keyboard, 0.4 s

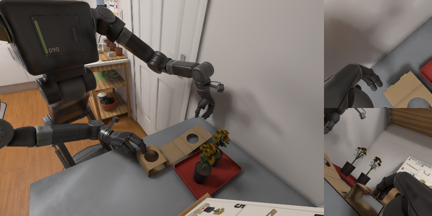R -60 521 408, 71 62 -33, 57 -78 -25, 35, tips 15 21 124, 24 72 125, 7 72 125, -10 41 66, -21 39 60. L 222 452 584, -29 93 -23, -83 -36 -42, 41, tips 15 -19 124, 24 -75 125, 6 -75 125, -10 -41 66, -22 -39 60. Base. Camera 1339, 4 58 81, 100 -6 0

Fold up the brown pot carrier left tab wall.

R> x15 L> d8 f35 w5 k4 q4 j8 x1
